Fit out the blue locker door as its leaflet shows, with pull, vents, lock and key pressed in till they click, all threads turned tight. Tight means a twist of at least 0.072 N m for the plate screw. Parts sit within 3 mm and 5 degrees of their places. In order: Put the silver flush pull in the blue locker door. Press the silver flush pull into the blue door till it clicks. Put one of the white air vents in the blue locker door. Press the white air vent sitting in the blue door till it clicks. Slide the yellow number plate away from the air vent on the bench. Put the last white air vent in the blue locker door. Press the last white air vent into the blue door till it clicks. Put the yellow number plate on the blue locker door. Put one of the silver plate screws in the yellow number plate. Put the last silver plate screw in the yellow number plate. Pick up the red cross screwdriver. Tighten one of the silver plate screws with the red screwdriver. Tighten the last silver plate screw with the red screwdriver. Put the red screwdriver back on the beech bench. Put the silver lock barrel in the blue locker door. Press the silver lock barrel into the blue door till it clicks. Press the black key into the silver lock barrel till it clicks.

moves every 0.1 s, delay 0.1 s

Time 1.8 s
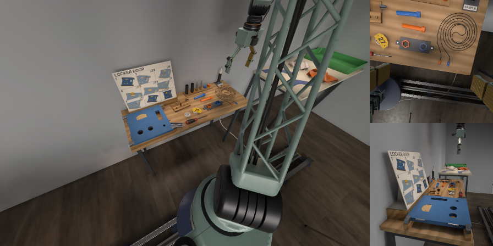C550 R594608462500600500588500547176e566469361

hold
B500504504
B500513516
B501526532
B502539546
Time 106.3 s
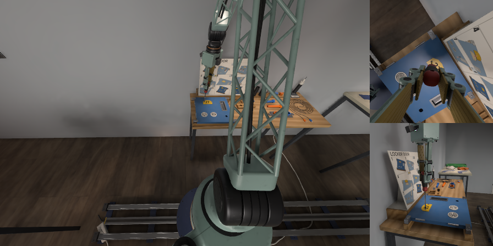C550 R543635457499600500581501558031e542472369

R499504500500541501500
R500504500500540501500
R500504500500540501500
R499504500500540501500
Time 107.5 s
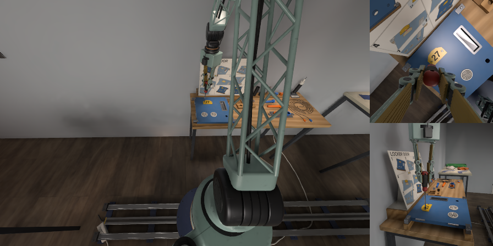C550 R543635457502600501546500411031e541472368

R501504501501539501500
R500504501501540501500
R500504501501540500500
R500504501501540500500
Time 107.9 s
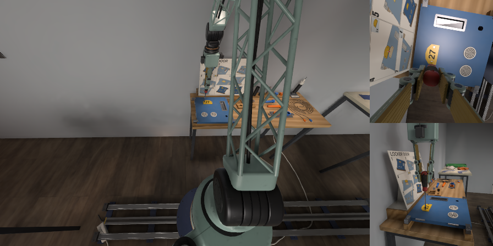C550 R543635457503600500482501402031e541472369

R501504501501541501500
R501504500501541501500
R501504500501541500500
R500504501501542500500
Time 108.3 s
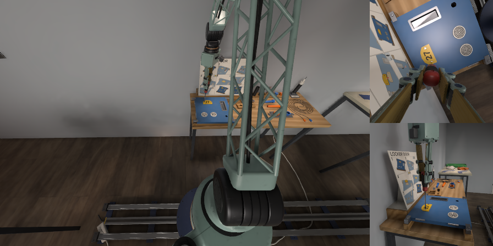C550 R543635458502600499429501430031e541473369

R501504501501542500500
R501504500501542500500
R501504500501532500500
R500504500501516500500
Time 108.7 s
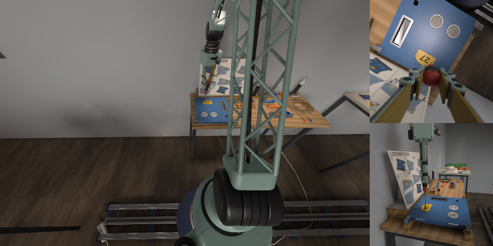C550 R543635458502600499403501474031e541473370

hold
hold
R501499500
R501496500500498500500
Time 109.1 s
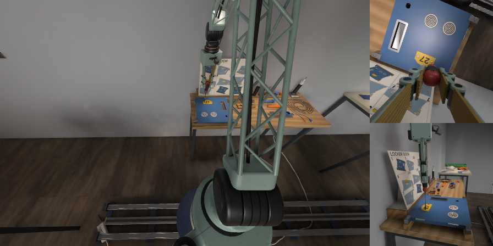C551 R543635457502600499403501475031e541473369

R500494500500483500500
R500496501500467500500
R500499500500461500500
R500500500500460500500
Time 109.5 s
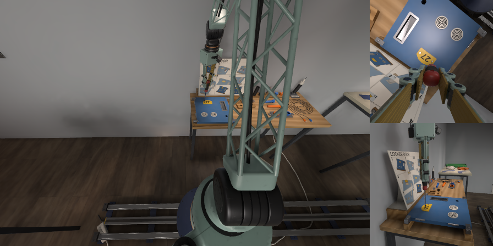C550 R543634458502600499421501439031e541472368

R500500500500460500500
R500499500500460500500
R499500500500460500500
R499500499500461500500
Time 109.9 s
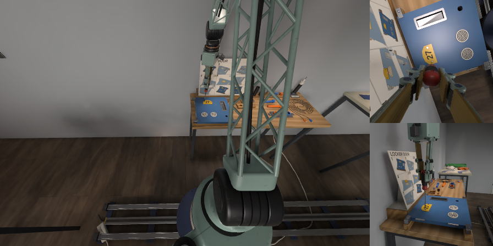C550 R543634457502600501478501402031e541472368

R500500500500461500500
R501499500500461500500
R500499500500462500500
R500500500500462500500
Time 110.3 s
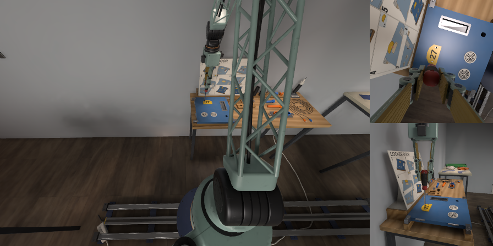C550 R543634457501600502529501404031e541471367

R500500500500461500500
R500500500500461500500
R500500499500461500500
R500500499500461500500
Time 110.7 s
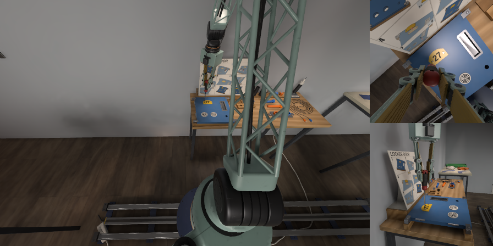C550 R543634457500600502578501437031e542471367

R500500500499462500500
R500499500499462500500
R500500500500461500500
R501500500500461500500
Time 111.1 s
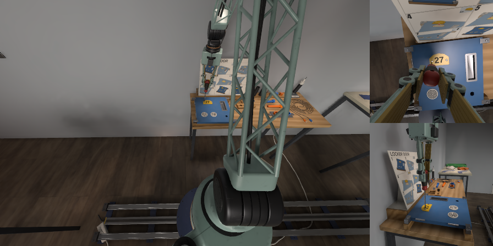C550 R543634457499600501600501499031e542471367

R501500500500461500500
R500500500500461500500
R500500500500461500500
R500500500500461500500
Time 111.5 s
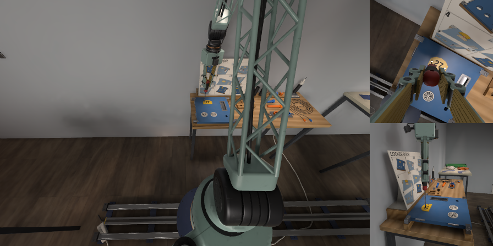C550 R543634457498600501583501555031e542472367

R500500500500460500500
R500500500500460500500
R500500500500460500500
R500500500500459500500
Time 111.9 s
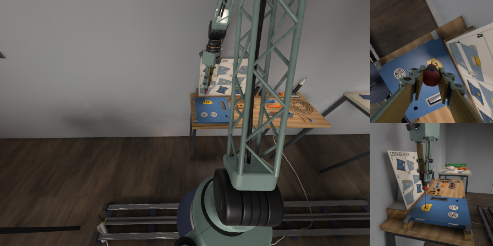C550 R543634457498600499536501593031e543472368

R500500500500459500500
R500500500500460500500
R500500500500460500500
R500501500500469500500
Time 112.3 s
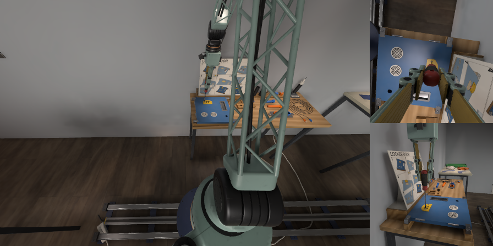C550 R543634457499600499477501597031e542473369

R500505500500485500500
R501506500
R501505500
R500504500
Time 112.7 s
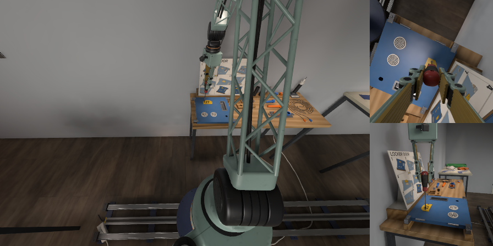C550 R543635457499600499470501595031e542473370

hold
hold
hold
hold
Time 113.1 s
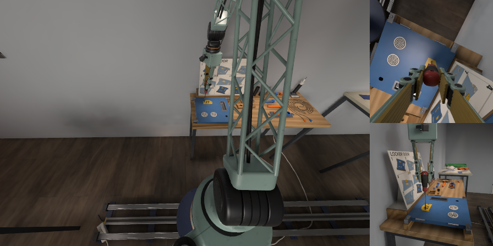C550 R543635458499600498470501595031e542473370

R500504500500517500500
R500504499500534500500
R500504499500541500500
R500504499500542500500
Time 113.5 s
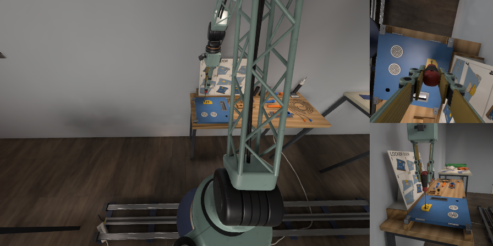C550 R543635457499600499510501600031e542473369

R500504500500542500500
R500504500500541500500
R500504500500541501500
R499504500500542501500
